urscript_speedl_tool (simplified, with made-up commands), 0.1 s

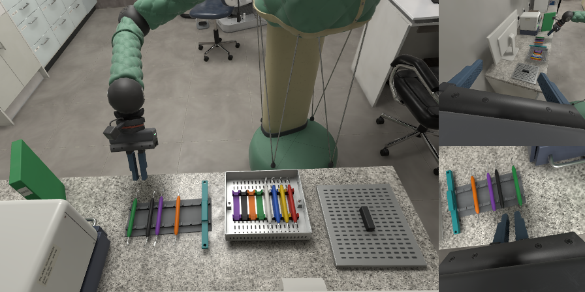R -259 570 419, 2 82 -57, -100 0 -4, 12. L 640 199 343, -86 37 -36, -25 31 92, 110. Base. Camera 643, -6 75 66, 100 8 0

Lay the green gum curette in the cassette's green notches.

right: speedl(in_tool([-0.009, 0.051, 0.082, 0.00, 0.00, 0.00]), a=5)
right: rq_move(227)
left: speedl(in_tool([0.000, 0.000, 0.000, 0.00, 0.00, 0.00]), a=5)
left: rq_move(0)
set_base([0.000, 0.000, 0.00])
